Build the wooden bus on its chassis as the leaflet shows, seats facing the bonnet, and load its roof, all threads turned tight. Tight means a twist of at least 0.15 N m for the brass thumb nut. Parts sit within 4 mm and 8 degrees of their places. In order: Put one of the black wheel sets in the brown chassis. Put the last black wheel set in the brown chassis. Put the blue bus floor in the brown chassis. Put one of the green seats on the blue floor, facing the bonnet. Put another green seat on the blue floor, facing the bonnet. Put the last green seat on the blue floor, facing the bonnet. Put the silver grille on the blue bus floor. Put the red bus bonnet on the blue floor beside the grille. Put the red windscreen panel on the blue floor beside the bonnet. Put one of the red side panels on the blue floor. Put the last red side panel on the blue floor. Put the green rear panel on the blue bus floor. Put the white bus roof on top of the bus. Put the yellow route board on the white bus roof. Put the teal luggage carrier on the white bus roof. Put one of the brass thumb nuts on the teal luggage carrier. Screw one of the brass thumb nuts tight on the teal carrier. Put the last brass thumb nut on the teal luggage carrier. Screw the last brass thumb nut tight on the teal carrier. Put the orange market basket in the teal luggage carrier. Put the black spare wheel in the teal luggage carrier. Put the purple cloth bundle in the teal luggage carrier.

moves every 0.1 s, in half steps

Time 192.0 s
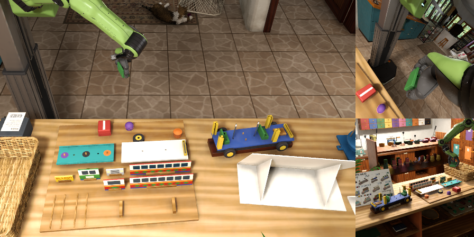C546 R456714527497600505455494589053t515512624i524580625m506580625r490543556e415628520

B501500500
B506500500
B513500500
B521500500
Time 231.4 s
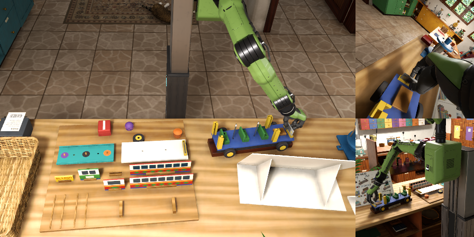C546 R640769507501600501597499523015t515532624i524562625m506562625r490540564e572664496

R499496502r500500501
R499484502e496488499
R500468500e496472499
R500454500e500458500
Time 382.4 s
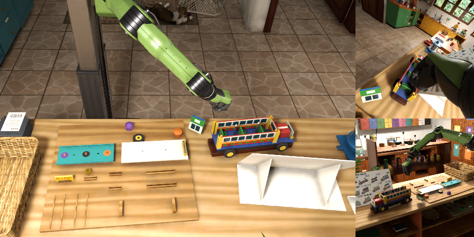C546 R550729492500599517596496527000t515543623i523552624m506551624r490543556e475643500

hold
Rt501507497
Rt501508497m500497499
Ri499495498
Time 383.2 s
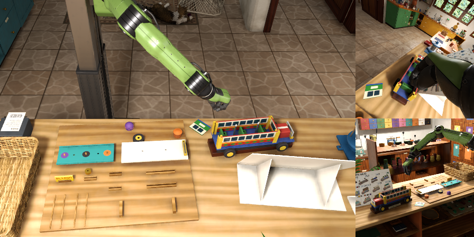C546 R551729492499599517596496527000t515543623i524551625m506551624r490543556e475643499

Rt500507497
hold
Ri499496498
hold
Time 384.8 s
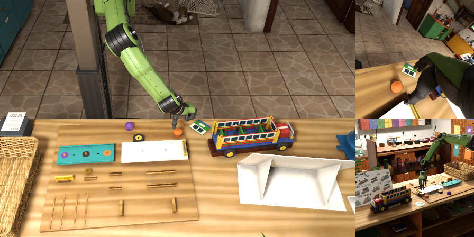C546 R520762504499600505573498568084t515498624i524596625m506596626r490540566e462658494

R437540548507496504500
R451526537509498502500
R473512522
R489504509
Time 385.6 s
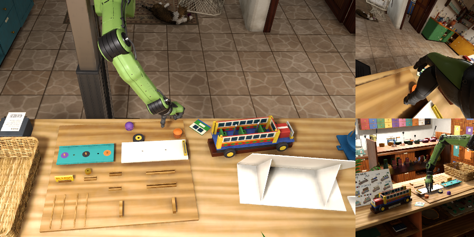C546 R507770513496599510571496570084t515498624i524596625m506596626r490540566e457662494

B520500513
B536501523
B546501530
B547501531
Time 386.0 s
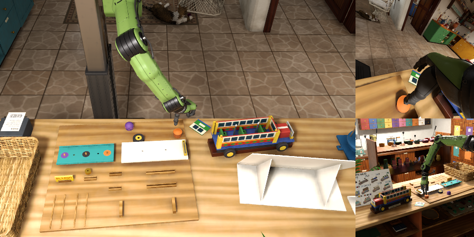C546 R521770517496599510568495573084t515498624i524596625m506596626r490540566e477662496

R505500504 B541501526
R493496502 B526501517
R487496499
hold
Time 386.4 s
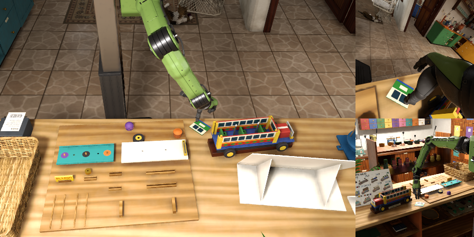C546 R544770525494599509563496578084t515498624i524597625m506596626r490540566e496662500

hold
hold
hold
hold
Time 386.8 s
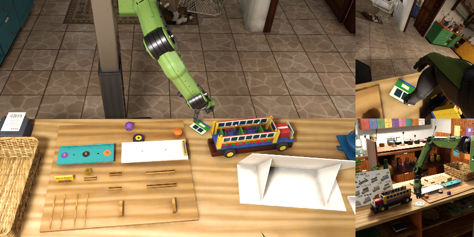C546 R543770525495599510563496577084t515498624i524596625m506596626r490540566e494662499

hold
hold
hold
hold
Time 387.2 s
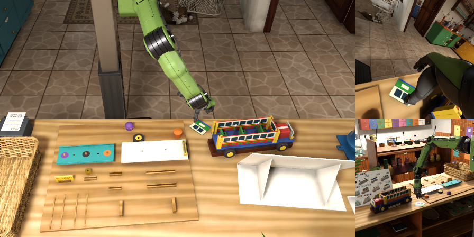C546 R542770525495599510563496578084t515498624i524596625m506596626r490540566e495662499

R500516500488506495500
R497528500480510490500
R494520500485508492500
hold
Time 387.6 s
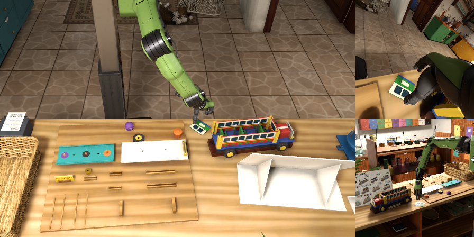C546 R542774524500600501567500575084t515498624i524596625m506596626r490540566e492664499

hold
hold
hold
R500500500
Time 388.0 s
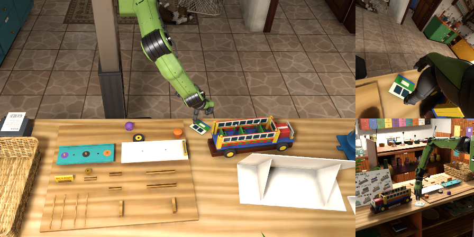C546 R543774524500600500567500574084t515498624i524596625m506596626r490540566e492664499

R500510500e503510500
R500526500e503524500
R500538500e502536501
R502538501e502536501
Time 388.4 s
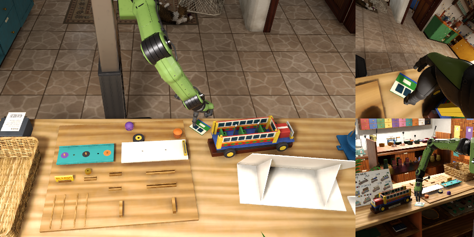C546 R542778524500600500567500575084t515498624i524596625m506596626r490540566e492668499

R502528501e502526501
hold
R500500500
hold
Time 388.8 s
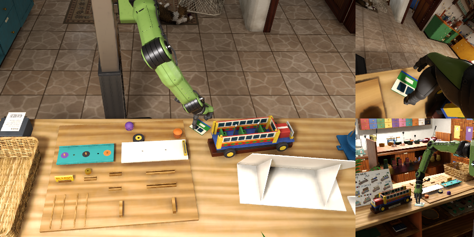C546 R543782524500600500567500575084t515498624i524596625m506596626r490540566e492672499

hold
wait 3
R499502502
R499504502
R500506500
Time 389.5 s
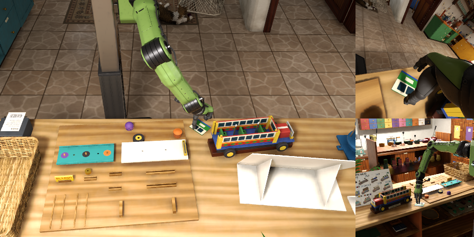C546 R542782524500600500567500574084t515498624i524596625m506596626r490540566e492672499

R500506500
R500506500
R500508500
R500510500
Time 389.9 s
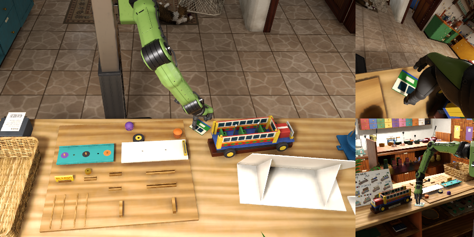C546 R542784524500600500567500575084t515498624i524596625m506596626r490540566e492674499

R500510500
R500508500
R502508501
R502510501
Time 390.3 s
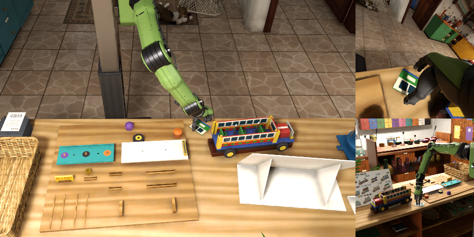C546 R542786524500600500567500574084t515498624i524596625m506596626r490540566e492676499

R500510500
R500510500
R499510502
R499510502
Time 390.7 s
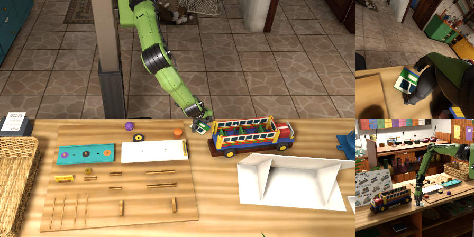C546 R543788524500600500567500574084t515498624i524596625m506596626r490540566e492678499

R500508500
R500508500
R500506500
R500506500
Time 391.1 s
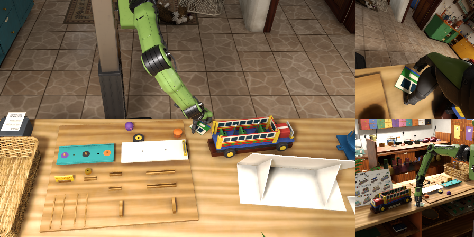C546 R542790524500600500567500574084t515498624i524596625m506596626r490540566e492680499

hold
R500500500
hold
hold
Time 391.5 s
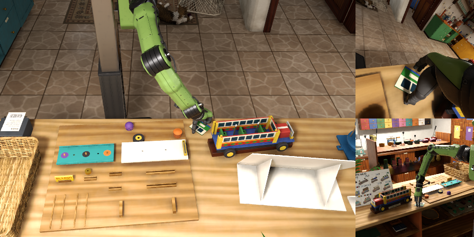C546 R543790524500600501567499574084t515498624i524596625m506596625r490540566e491680499

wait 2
Rt500502500i500499500m500499500
Rt500510500i500491500m500491500
Rt500513500i500488500m500488500
Rt500512500i500488500m500488500
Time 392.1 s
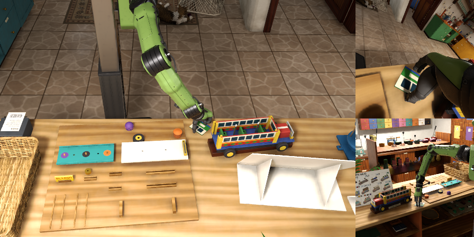C546 R543790524500600501567499575069t515506624i524589625m506590625r490540566e492680499

Rt500501500i499500500m500497500
Rt500504500i500499500r500500499
Rt501507500i500498500m500499500r500500497
Rm500499500
Rt500508500i500495500m500496500r500500497
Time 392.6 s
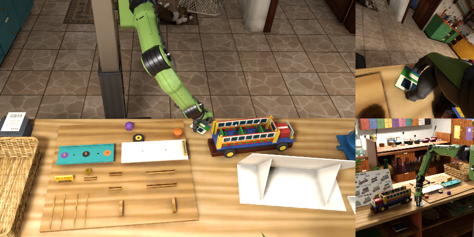C546 R542790524500600501567500574063t515509624i524587625m506587625r490540563e492680499

Rr500500497
hold
Rr500501498
hold
hold
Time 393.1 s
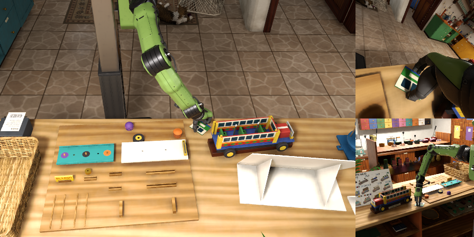C546 R543790524500600501567500574062t515509624i524585625m506586625r490541560e492680499

R504502501500508500500
R513502503498522499500
R520502504498532499500
R520502504498536499500
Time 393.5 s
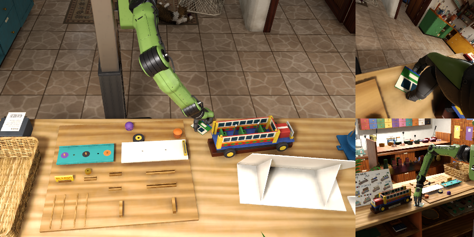C546 R544790525500600500574500567062t514509624i524585625m507586625r490541560e490681498

R517502505500536500500
R513502506500536500500
R510502506500536500500t503509500r500500499
R507502504500536500500
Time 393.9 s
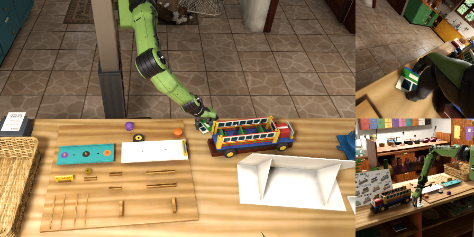C546 R548790526500600499590500544062t513509624i524585625m507586625r490541560e486684498

R505502504500536500500
R502502504500536500500
R499502502500536500500t505508500
R496502499500538500500
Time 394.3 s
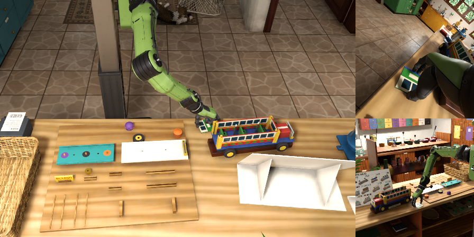C546 R548790527500600499598500520061t513509624i524585625m507586625r490541559e483686498

R491502498500538500500
R490502496500536500500
R487502494500536500500
R487502491500536500500
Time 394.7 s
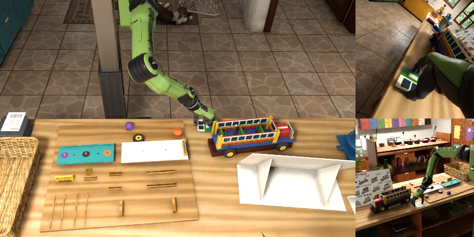C546 R547790526500600499600500494061t516510624i524585625m507586625r490541559e479689498

R485504490501536498500
R482502490501536498500
R482502490500528500500
hold
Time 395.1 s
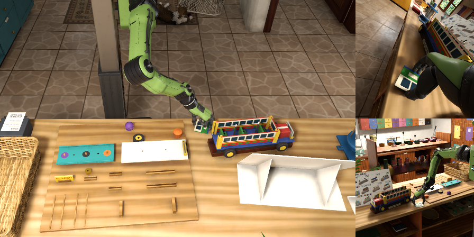C546 R544790525501600500596499473060t517511624i524585625m507586625r490541559e476692499

Rt500505500i499496500m499496500
R497504497500502500500
hold
hold
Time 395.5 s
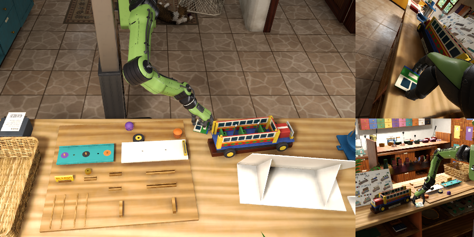C546 R544790525501600500595499470060t516511624i524585625m506586625r490541559e475693499

R495504496
R491502495500506503500t499505500
R485502492500512503500
R484504491502518501500
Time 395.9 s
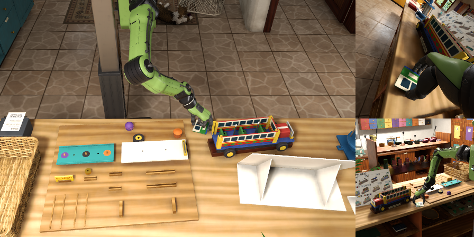C546 R543790524500600499594499467060t516511625i524585625m506586625r490541559e476692499

R481504491502522501500
R477504493500524500500
R477504496500524500500
R480502498501522498500
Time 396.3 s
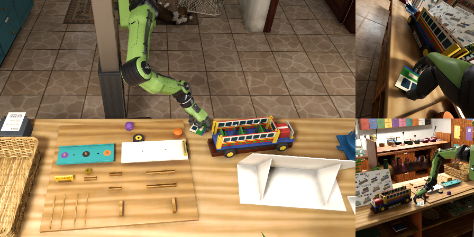C546 R540790523501600500588499453060t515511625i524585625m506586625r490541559e473694499

R480504501500520500500
R485504508498516499500
R488504514498512499500t500506499i500495500m500495499
R492504515498508499500
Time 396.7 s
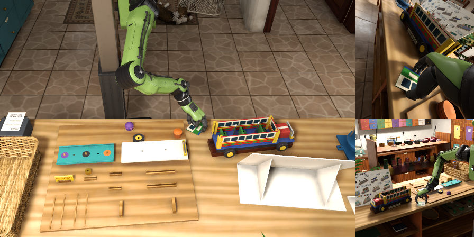C546 R537790524502600499581497441059t515512624i523584625m506586625r490541559e466701501

R498504517500506500500
R501504520500506500500t500507500m500494500
R506504521500504500500
R508504521500504500500
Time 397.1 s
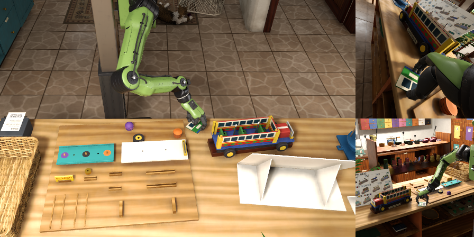C546 R537790528503600498578497438057t514512624i524583625m506586626r490541559e461710505

R510504522500504500500
R514504520499506502500t503507500
R517504517499506502500
R519504514502510501500
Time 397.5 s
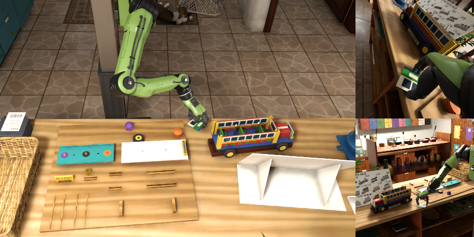C546 R539790532502600497576496435057t514512624i524582625m506586626r490541559e458721512

R522504511502512501500
R523504507502516501500
R521504503502520501500
R520506496502522501500
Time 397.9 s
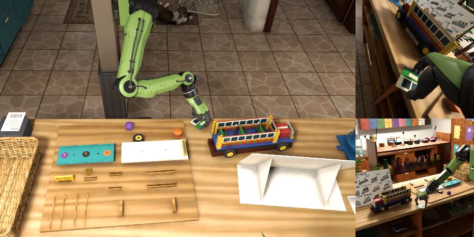C546 R542790533501600497569497428057t514511624i524582625m506585626r490541559e459731519

R516506490502524501500
R513506488502526501500t501509499i500498500
R512506486502528501500t501510499i500498500m500495499r500501499
R509506484502530501500
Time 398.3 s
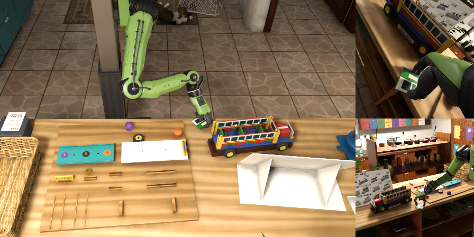C546 R545789532500600499554499416052t513514624i524579625m506583625r490542559e463736524

R506506481502530501500t503509500i500499500r500501498
R503506481500530500500
R502506480500532500500
R500506482500534500500
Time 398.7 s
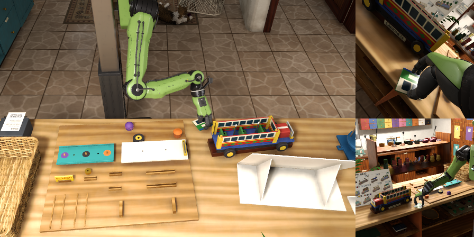C546 R546789530500600500535500406052t512514624i524578625m507583625r490543557e468740527

R499506486502534501500
R498506487502532501500t503507499i499501500r500501499
R496506489500530500500t503506500
R497506492500522500500m499497500
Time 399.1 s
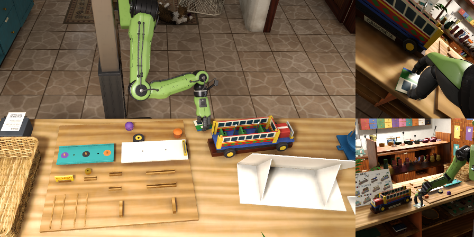C546 R546789528500600501513501401052t513514624i524579625m507583625r490543556e472742530

hold
Rt503508499i500499500m499496499
hold
B500500501
B500500510
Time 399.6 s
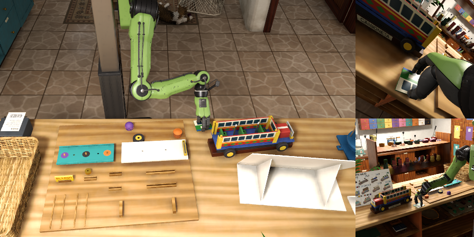C546 R546789528500600501509501400052t513514624i524579625m506584625r490543556e472743530

B500500525
R503504500 B500500535
B500500530
B500500515
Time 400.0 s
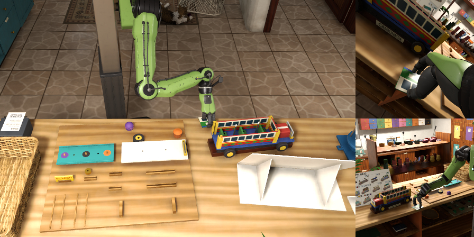C546 R553789535500600500517500401052t514515624i523580625m506584625r490543556e480743532

R500506500
hold
hold
hold
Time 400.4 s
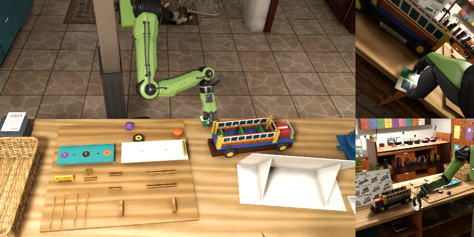C546 R554789536500600501518501402052t515515624i524580625m506584625r490543556e480743532

R500500503 B500500500
R496500505
R496502507503500500500
R495502509
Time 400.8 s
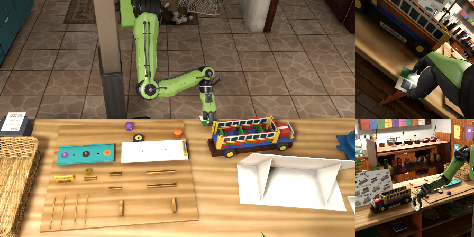C546 R553789537500600501517501402052t515515624i524580625m506584625r490543556e480743532

hold
hold
hold
R499498502
R499484502e500484503
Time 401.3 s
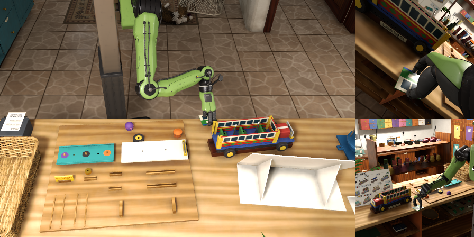C546 R553789537500600501517501402052t515515624i524580625m506584625r490543556e480743532

R502466501e502464501
R502452501e502454501
R500448500e501454498
R500450500e501454498
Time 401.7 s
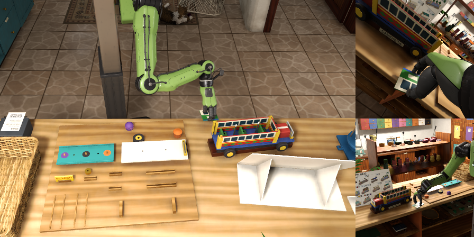C546 R553781538500600502517502402051t516515624i523578625m506584625r490543556e480734533

R501460498t500505500e499456502
R500476500i500501500e499472502
Rm500496500
Rt500504500
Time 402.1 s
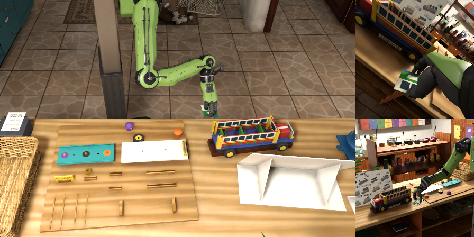C546 R553774537500600502517502402051t516516624i523578625m506584625r490543556e480728533

R500500500
hold
Rr500499501
Ri500501500
R498500496t500503499
R497502492497500500500r500500501
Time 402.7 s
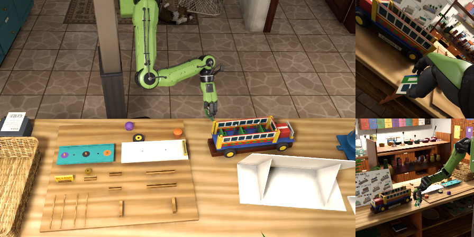C546 R553775537500600502517502402051t516516624i523579625m506584625r490543557e479728532

R495502488
R496504486497500500500t500505499i500499500
R495504485497500500500t500506500m500495499r500500499
R493504483496500499500
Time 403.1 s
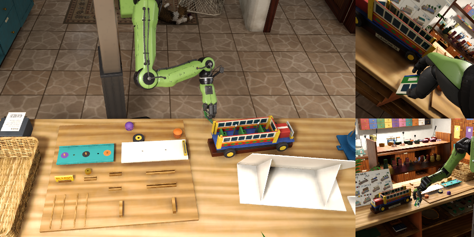C546 R552775534500600499517499402051t516516624i523579625m506584625r490543557e479726531

R495504482496500499500
R495504482m500496499
R496502486497500500500t500504499
R496502489497500500500i500501500
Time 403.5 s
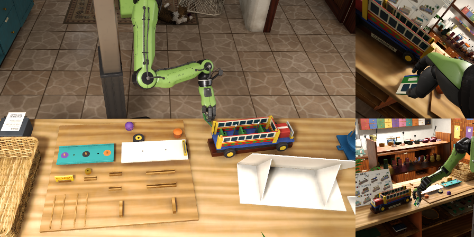C546 R551776530500600497517497402050t516516624i523579625m506584625r490543556e477725528

R497500492t500503500
hold
R498500499t500505500i500500501
Rt500506499i500499500
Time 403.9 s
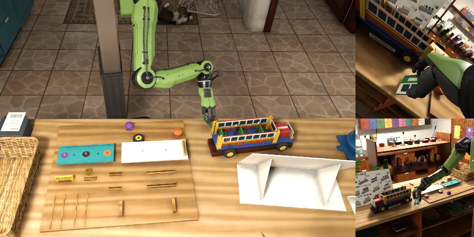C546 R550777529500600496517496402051t516516624i523580625m506584625r490543556e477724528

Rm500496500
hold
Rt500504499
Rt500503500i500501500
R500502500m500496499
